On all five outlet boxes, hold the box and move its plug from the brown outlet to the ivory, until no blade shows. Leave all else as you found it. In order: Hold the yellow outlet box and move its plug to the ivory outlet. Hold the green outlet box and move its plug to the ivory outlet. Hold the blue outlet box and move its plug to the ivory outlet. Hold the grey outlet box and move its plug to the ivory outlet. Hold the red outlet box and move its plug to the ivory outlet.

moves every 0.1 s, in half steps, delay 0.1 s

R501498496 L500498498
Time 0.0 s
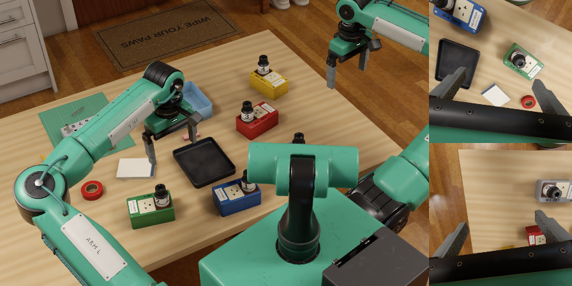C543 R574760580500600500421500438110e644719520 L461767522500600500421500438110e404725449

hold
R502498498
R504500499500500502500 L499498496
R509504497501500504500
R512506498501500506500e512520498
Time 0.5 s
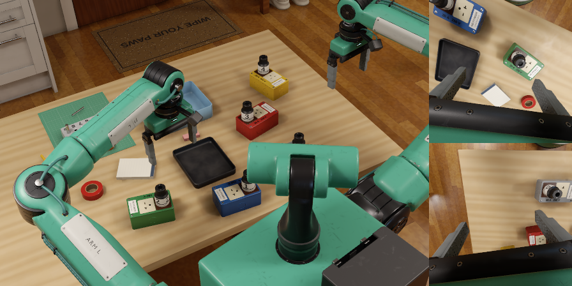C543 R575761580499600499421499438110e644720520 L461767522500600500421500438110e404725449

R514510500499500508500e513520496
R514512500499500508500
R514516500500500510500
R512518502500498510500
R506522501498496512500
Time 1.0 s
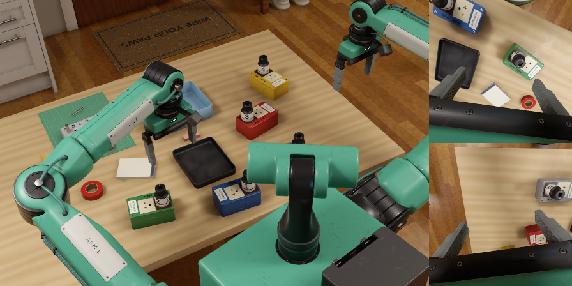C543 R579764581491600499422492438110e649729519 L461767522500600500421500438110e404725449

R500524502498496512500
R493524503500494512500e509552508
R488526502500492514500e504562515
R477526502500490514500e497564522
R467524503500488512500e489564529
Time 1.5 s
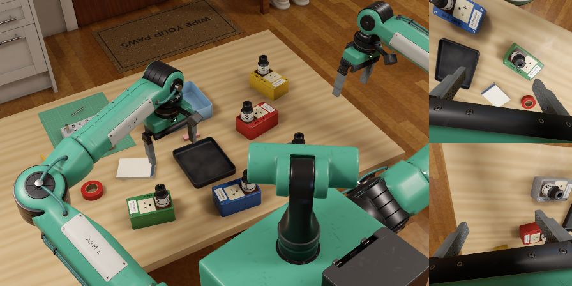C543 R576772583478597497428481433110e652745522 L461767522500600500421500438110e404725449

R457522501502484512500e484562534
R449516502502482512500e476558537
R443510501504482511500e469552540
R437508500505482509500e465546541 Le502502502
R433500499507480509500e462536545
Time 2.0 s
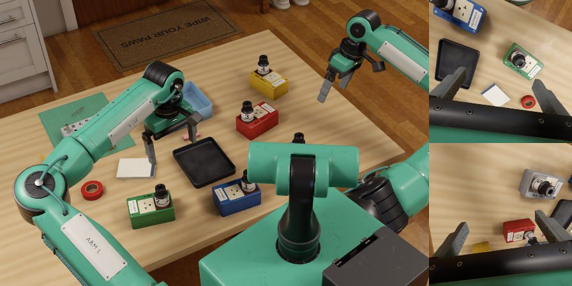C543 R564777584469595495440477423110e647757529 L461767522500600500421500438110e404725449

R429492499507480507500e458526544
R430488495507480505500e457516542
R430484493509480506500e455512539
R435482492510480504500e458508536
R439480490510482504500e454500535
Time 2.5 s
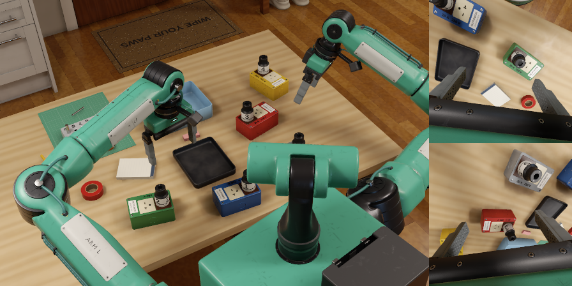C543 R545775584465593495458480412110e636763539 L461767522500600500421500438110e404725449

R443476491510482502500e458494532
R447476489510484502500e463490527
R455476489510488502500e466492523
R463480490508490499500e471490520
R469484491506490499500e475492516
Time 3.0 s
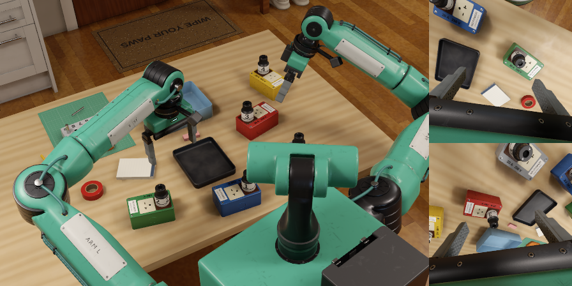C543 R531769582464593498471487405110e626761547 L461767522500600500421500438110e404725449

R477486492506492501500e480488513
R485488494504496501500
R493492495502498500500
R496496497
hold
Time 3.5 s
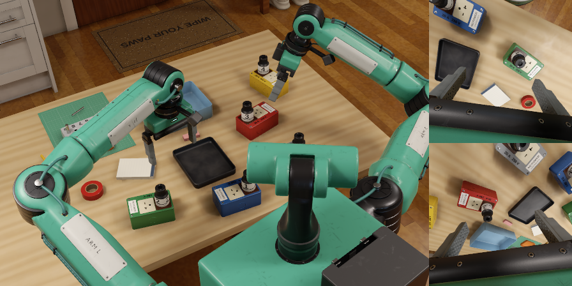C543 R526767581465594500476491403110e622759550 L461767522500600500421500438110e404725449

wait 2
R501498496
hold
R501496494
hold
R499496494
hold
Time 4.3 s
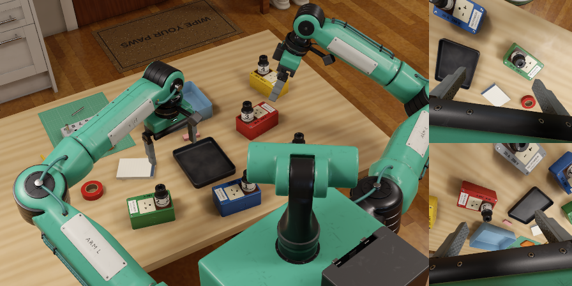C543 R527767580465594500476490403110e622759549 L461767522500600500421500438110e404725449

hold
R482500485502500500460 L484502499502482498485
R462502472502500498460 L465504503503462496500
R438506458502498498461 L442508505503440492500
R419508447502498498500 L430510507502424488500
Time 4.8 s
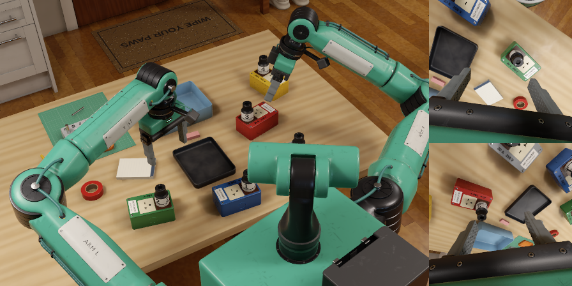C543 R521767577465594501476492403067e620759551 L456768523502600501434502425095e403726447

R412510441502498498500 L424510506500416486500
R410510443e428498529 L426510504498416488500e473508467
R410510443502496500500 L429510503496416487500e477504468
R410508441 L431510501494416485500
R408510441502498500500 L431510499492418485500
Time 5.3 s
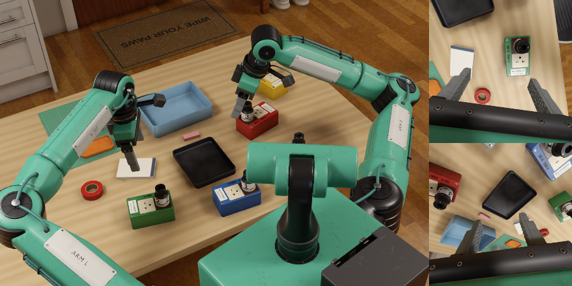C543 R498770562466594502478494403060e602759558 L436771525512599504507504400095e395728438

R406510442502498498500 L431510499490418484500
R406510444 L434510497486418486500
R406510444502498500500e401492510 L434510495484418485500
R406510444 L436510494482418485500
R406508444502498500500 L438510492480418485500
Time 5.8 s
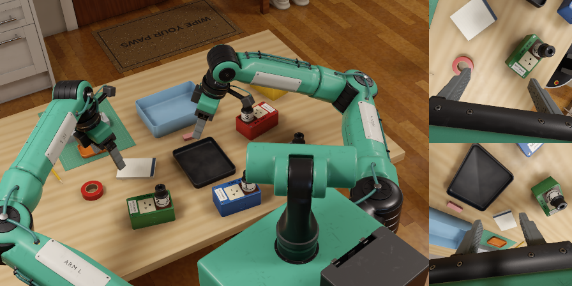C543 R472774548467594503480496402060e577759563 L418774526523597506574487434095e390731432

R403510446502496500500 L439510490476420484500e495504493
R401510448 L439510488474422484500e497502495
R401510448502498502500 L441508487472422485500
R401510448502498500500 L442510485470422487500
R401508450502498500500 L442510485468422487500
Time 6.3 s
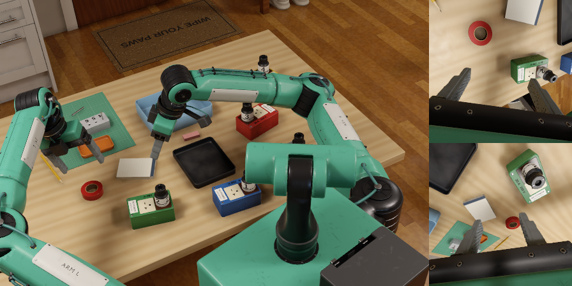C543 R446777534467594503482497402060e549757560 L402777523534594503594466506095e388732428

R401508450502498502500 L442510483465424488500
R398510451502498502500 L444510481463424490500
R400510454504498503500e408488453 L447510479461426490500
R398510453 L447508477459426491500
R402508456502498502500 L449508478459430493500
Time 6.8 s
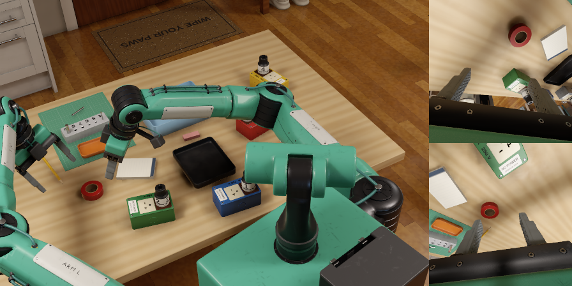C543 R418780521467594505484499401060e523755550 L385781519543590499560472575095e387734429

R415508462 L455508479461440494500
R430506470502498502500 L462506482466450495500
R451502480 L476502486476464498500
R468500487502498502500 L485500490484476499500
R486498496 L495500493492488501500
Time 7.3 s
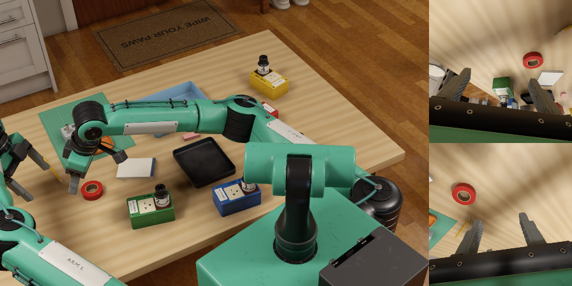C543 R398782512467594505485500401060e504754536 L375782514549587494517497598095e389736433

R498498500
hold
L502496498
hold
hold
R504498501 L506496499
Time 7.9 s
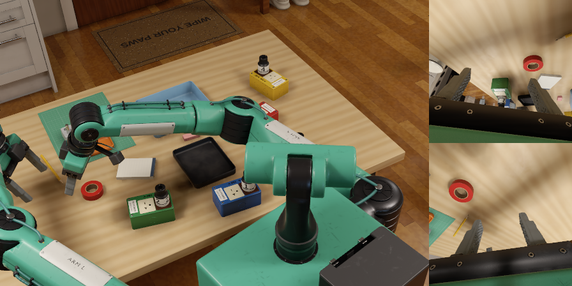C543 R397782512466594505486500401060e502754535 L374783514549587493514499599095e389737433

R506498503
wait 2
R502498500
hold
B501499498
B505495491
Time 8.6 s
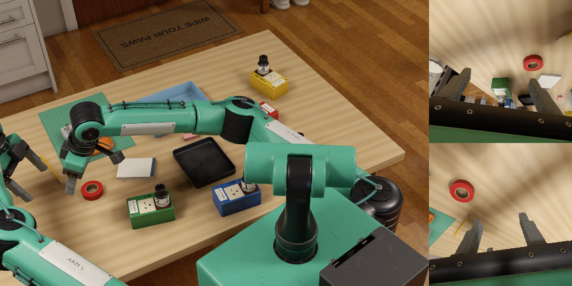C543 R397782513466594505486500401060e503754535 L374782514549587493514499599095e389737433

B512490479
L508498503498500500500 B519483467
B525477455
B531471445
B535467437
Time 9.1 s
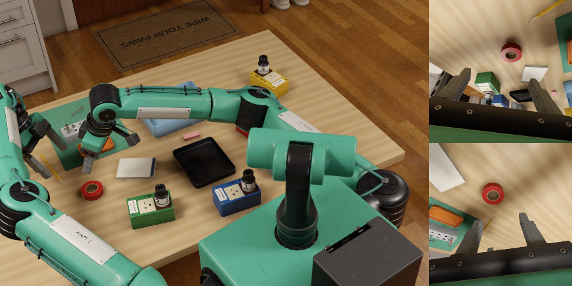C543 R408783535467594509477501403060e516754548 L385783538549586489523499597095e393737457

B538463430
B541460425
L504496499 B542459422
B542459422
B541460424
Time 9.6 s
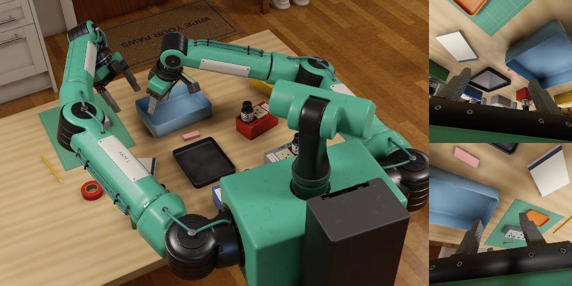C543 R449783592470594517452500412060e557754576 L429782601544586476548500588095e414737521

B540461427
B536465433
B532469441
B527475451
B522481461
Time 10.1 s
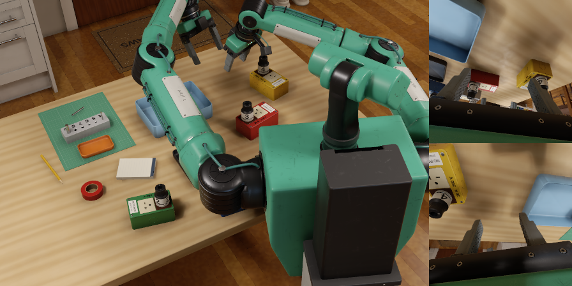C543 R508783638476594524430500429060e609754593 L490782652536586465570500571095e457736581

B515487473
B508493486
hold
hold
hold
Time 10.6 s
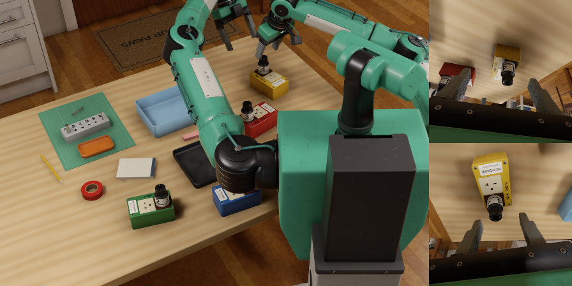C543 R524782646477594526425500433060e619754595 L507782662533587462575500566095e466736591

hold
hold
hold
hold
R504508501502500502500 L516512490498500498500
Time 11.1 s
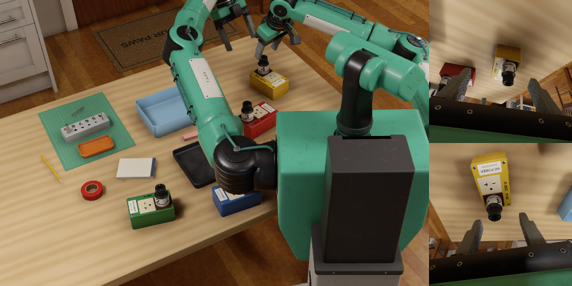C543 R523782646478594526425500434060e618754595 L507782661533586463575500566095e466737591

R507518507504502503500 L531530485495502495500
R508530511505502505500 L542548480491504494500
R506536513507502507500 L546556477489504492500
R504540515509502508500 L547564473489502490500
R497540516509502508500 L541564472487500490500
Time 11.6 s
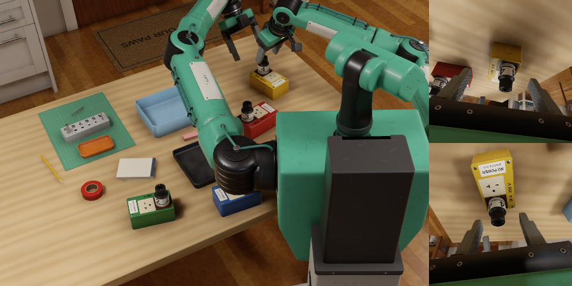C543 R524789648475592529425500434060e621759595 L514792658536582457576500565095e467742592

R492544515509502508500 L533566471487500490500
R489542517511500508500 L529568472488500488500
R490534513509500506500 L520554475491500491500
R493522507505500505500 L513536480493500495500
R496510501 L508518489496500497500
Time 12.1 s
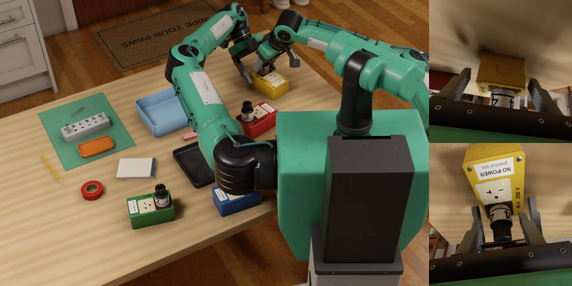C543 R522800653470588537424501435060e623767595 L522810651544574448577500564095e466754593

R502504502502500502500 L505508495
R502500500
L503498496500500500500
hold
R500496498500500500460 L501498496500500500460
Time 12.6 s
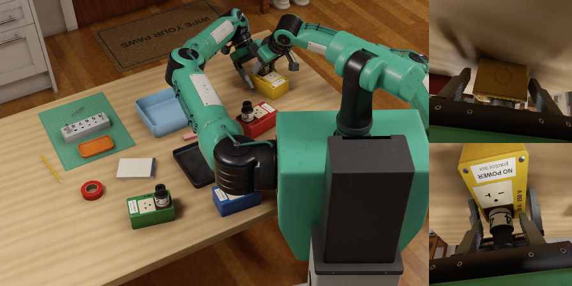C543 R521802654468587538424500435060e623769595 L523812650545572447577500564095e466756593

R500498498500500500460 L500498498500500500460
R501498496500500500460 L500498498500500500460
R504498499500500500465 L502498498500500500490
L502498498500500500490
L500498498500500500490
L501500496
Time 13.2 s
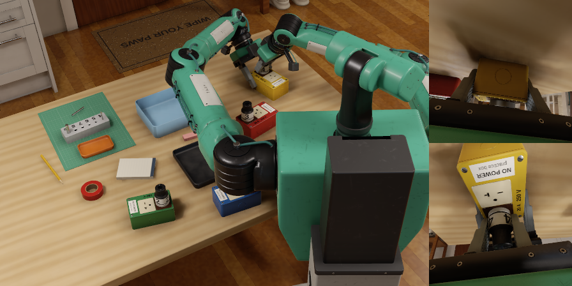C543 R521802654468587538424500435034e623768595 L524812650545572447577500564070e466756593

R503496496 L501506496
R503490496 L501512496
R503482496e498486502 L501516496
R503470496 L501520496
R503458496
R501450496 L501518496
R501450494 L499512496
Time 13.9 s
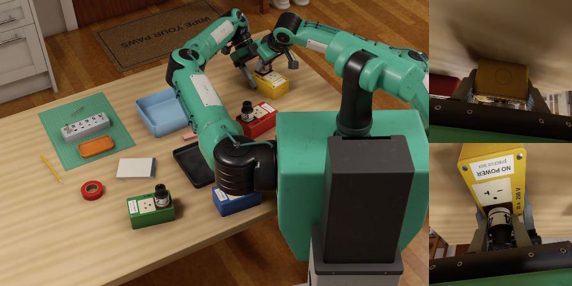C543 R521798654469587538424501435034e622766595 L524812650545572447577500564070e466757593

R501468496 L499508496
hold
hold
hold
R502498498
R512500488
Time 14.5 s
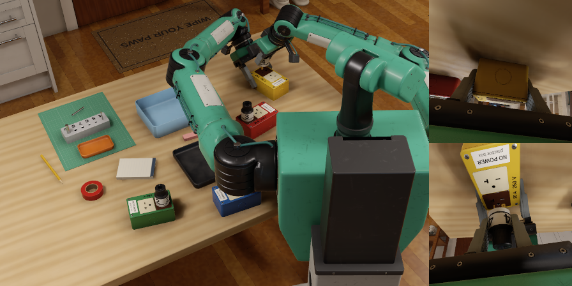C543 R521794654468587538424500435034e622764595 L524812650545572447577500564070e466757593

R529500468 L499506496
R537500459
R530500466500500498500
R518500479500500498500
hold
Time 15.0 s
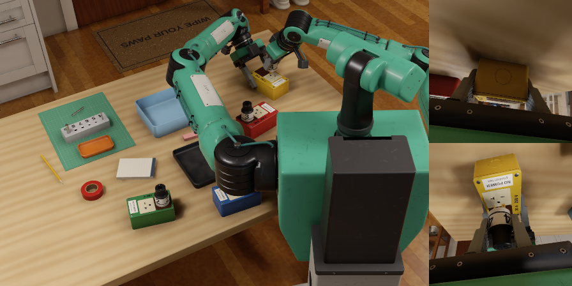C543 R528795647469587538424501435034e631765595 L524812650545572447577500564070e466757593

R503500496
hold
R500498498
R500498500
R500502500498500500500
R500508500
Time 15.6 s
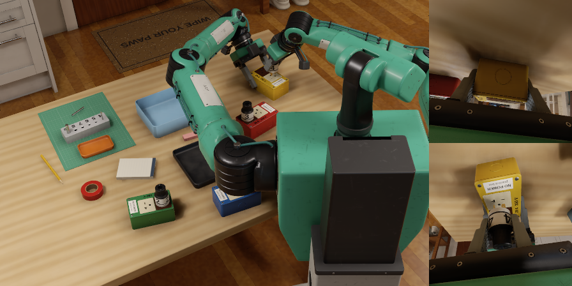C543 R528795646469587538424501435034e632766595 L524812650545572447577500564070e466757593

R500512498
R500518498
R500524498
R500528500
R500532500e500516498
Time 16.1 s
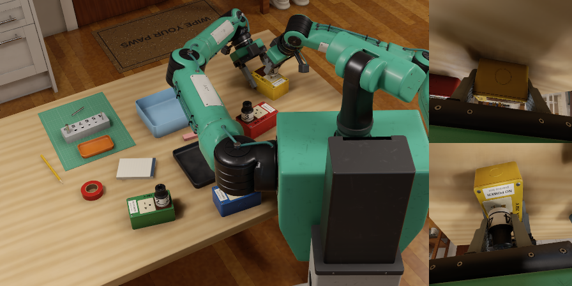C543 R528799646469587538424501435034e632768594 L524812650545572447577500564070e466757593

R500536500e500516498
R500542500e498520498
R500542500e498520498
hold
R500534500
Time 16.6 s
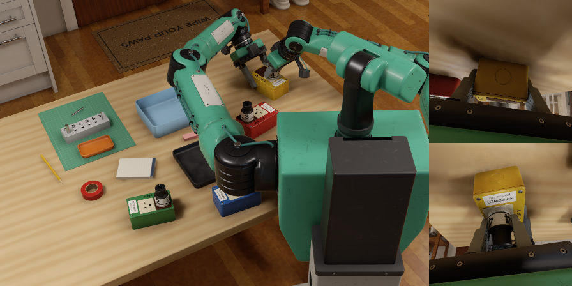C543 R528802646468586539424501435034e633769594 L524812650545572447577500564070e467757593

hold
hold
R500518500
R500504500496500497510 L501506496500500500518
R500500500
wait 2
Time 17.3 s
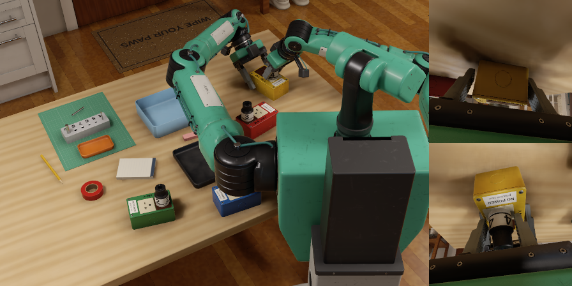C543 R528803646468587538424501435044e632769594 L523814650545572447576500564088e466757593

R503492494500500500508 L501490496500500500507
R505484495 L498476500
R505472495 L495456505
R507456493 L492432509
R510442489 L490412511e520458503
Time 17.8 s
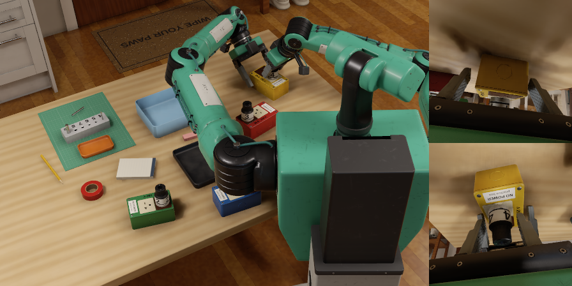C543 R528800646469587537424501435052e632768594 L523809651545571447576500564095e466755593

R508438485498498500500 L486404512502498502500e518452501
R505442483498492498507 L480408509505492505500
R495454481493478493500 L461430506510478512500
R487466478490464488500 L443450501518464517500
R483480479488462488500 L440474494517462519500
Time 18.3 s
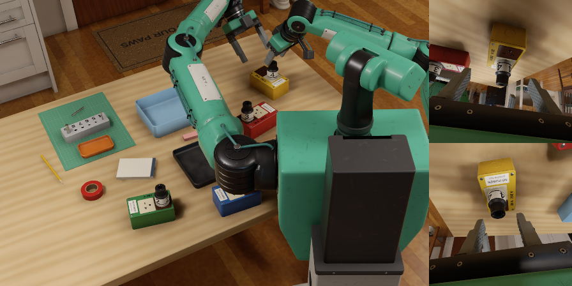C543 R529785643468589533429501429052e632760595 L517787654546576453571501570095e463742591

R486490484490468488500 L451488490514468516500
R493496491493478491500 L469496493510476514500
R497498493497486495500 L479496495507484509500
R499498496498492498500 L489496494503492507500
hold
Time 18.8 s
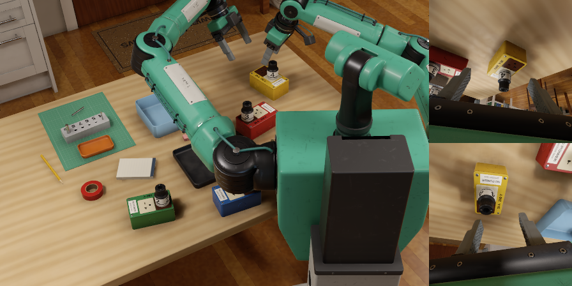C543 R526783639470594518449500414059e625757595 L505784653544586475550500586095e446734580

L502498498
hold
hold
hold
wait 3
L502498498 B499500502
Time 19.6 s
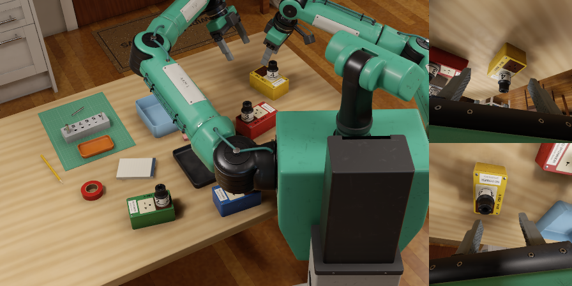C543 R525783639470594517450500413059e625756595 L504783653544587475549500587095e445734579

B494499510
L503498496 B487498522
B480496534
B474495544
B469494554
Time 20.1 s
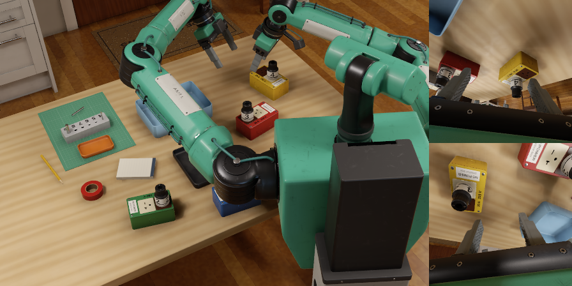C543 R514783630469594514457500410059e618756594 L492784642545587479542500591095e440734567

L502498498 B464493562
B461491569
B458490574
B456490578
B455490579
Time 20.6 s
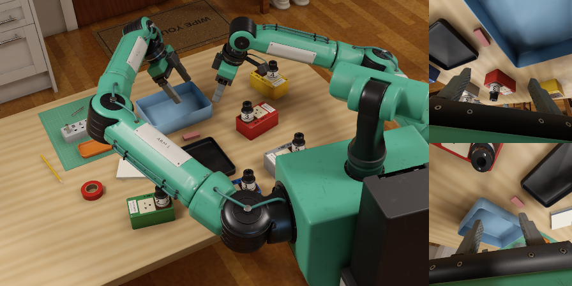C543 R484783593467594506481500402059e595756585 L459784600549587491519500598095e428734517

B455490579
B456491576
B459491573
B463492566
B466493559
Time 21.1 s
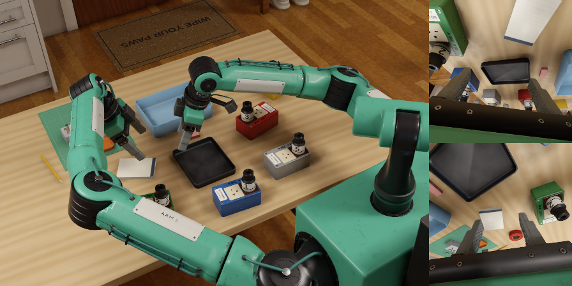C543 R461783544466594497509500400059e570756567 L436783543550587505490500600095e429734455

B471495549
B477496540
B485497528
B491498516
hold
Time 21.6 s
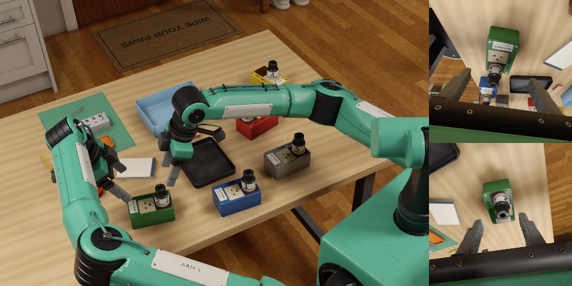C543 R455782515467594492524500403059e558757552 L430783511548587513476500597095e438734419

hold
hold
hold
hold
hold
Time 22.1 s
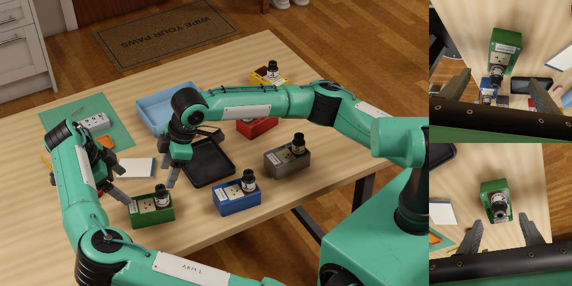C543 R455783515467594492524500403059e557757552 L430784510548587512475500597095e439734416

hold
R498508500500500502500 L514514504500500498500
R494520499499500506500 L525532510
R492532501498500510500 L536550514501500496500
R489538502498500510500 L542558517501500494500
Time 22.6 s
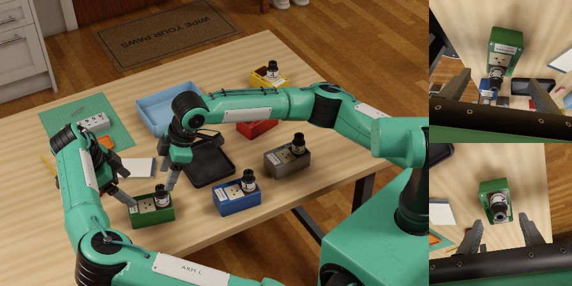C543 R454786515464593491524500403059e557758552 L433788512549586513475500597095e438735417

R488542498498500510500 L546564516501500492500
R488540496498500512500 L544564513503500494500
R490540496496500512500 L545564511503500494500
R492538499496500512500 L545562509501500494500
R494532499498500510500 L535550508501500494500
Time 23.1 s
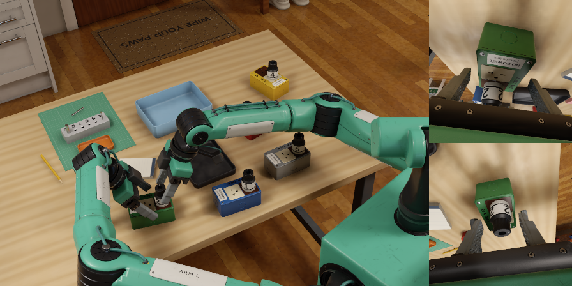C543 R450797514456589489525500403059e559768553 L445806516555583514476500597095e437744418

R496522499499500506500 L523534506
R498510498499500504500 L516518503502500498500
R500504498 L510506500
hold
L502498500
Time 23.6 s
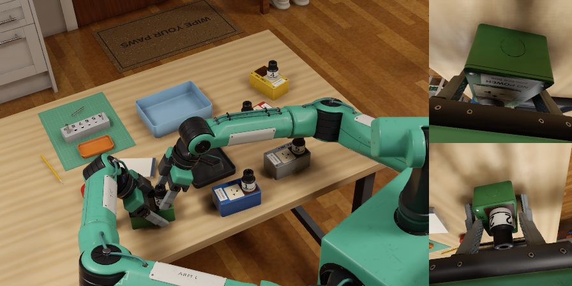C543 R449802514452587488525501403059e561772554 L449813517557581514476500597095e437749419

R504498501500500500460 L502498500500500500460
R504498501500500500460 L502498500500500500460
R502498500500500500460 L502498500500500500460
R502498500500500500465 L502498498500500500490
L502500498500500500490
R502496500 L504504499500500500490
R502492500 L504510499
R502486500 L504514499
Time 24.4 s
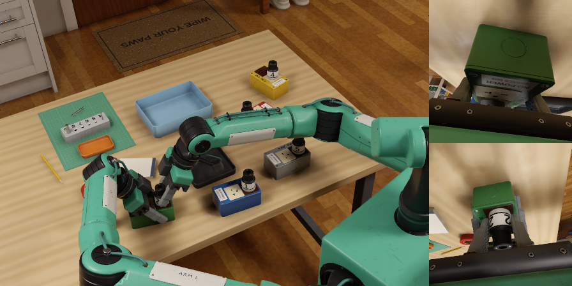C543 R449802514452587488525501403034e561772554 L449813517557581515476500597070e437749419

R502476500 L502520498
R502464498
R502454498e498476502
R504452499e501476504 L505514497
R506456499e501478504 L505508497
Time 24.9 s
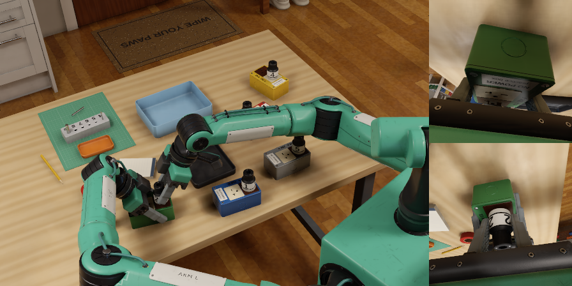C543 R449798514453587489524501403034e560771553 L449813517557581515475500597070e437749419

Re500498500 L506502499
R502500500
hold
hold
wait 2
L504502499500500500510
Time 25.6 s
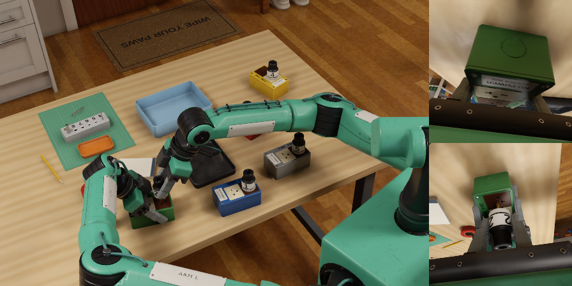C543 R449794514452587488525501403034e560768554 L449813517557581515476500597070e437749419

hold
hold
L502496500
R496498497 L488494496499500504510
R483498495 L463494490496500510500
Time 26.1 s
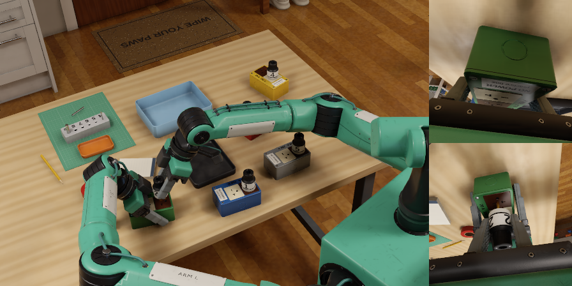C543 R449795514452587488525501403034e560768554 L449814517557581515476500597080e437749419

R469500491500498500500 L448494486496500512500e503490507
R461500488 L446496485496500512500e505486509
R465500488 L457496489498500510500e503494509
R477498492 L475496492
R488498496 L490498496499500504500
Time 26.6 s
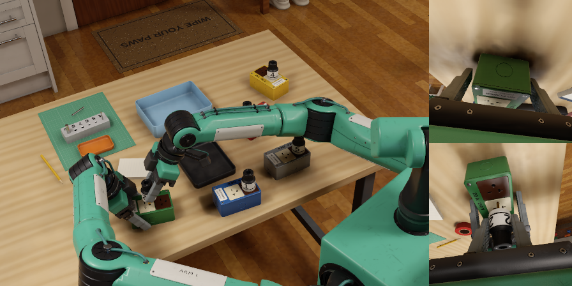C543 R441795512453587488525500403034e554767547 L437813514550586513475500597090e437746419

L498498498
hold
hold
L502498500500500500460
L502498500500500500460
